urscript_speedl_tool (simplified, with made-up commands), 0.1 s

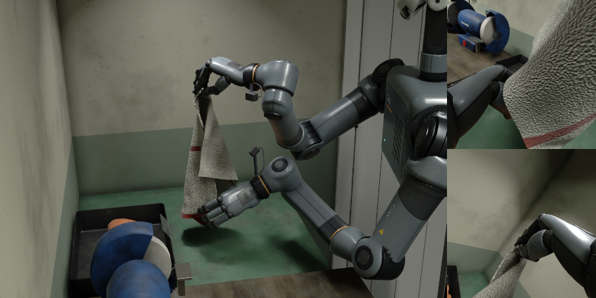R -68 455 1502, -65 67 36, -58 -74 33, 0, tips 15 39 124, 24 49 124, 6 52 126, -13 48 121. L -55 772 1470, -70 59 42, 52 1 85, 30, tips 17 -24 124, 26 -71 125, 6 -70 125, -15 -71 121. Base. Camera 1732, -1 38 93, 100 2 0

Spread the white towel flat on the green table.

right: speedl(in_tool([0.000, 0.000, 0.000, 0.00, 0.00, 0.00]), a=5)
right: rq_move(255)
right: set_thumb([0.000, 0.000, 0.000])
right: set_index([0.000, 0.000, 0.000])
right: set_middle([0.000, 0.000, 0.000])
right: set_ring([0.000, 0.000, 0.000])
left: speedl(in_tool([0.000, 0.000, 0.000, 0.00, 0.00, 0.00]), a=5)
left: rq_move(194)
left: set_thumb([0.000, -0.014, 0.000])
left: set_index([-0.001, 0.016, 0.000])
left: set_middle([0.000, 0.020, 0.000])
left: set_ring([0.002, 0.021, 0.000])
set_base([0.000, 0.000, 0.00])
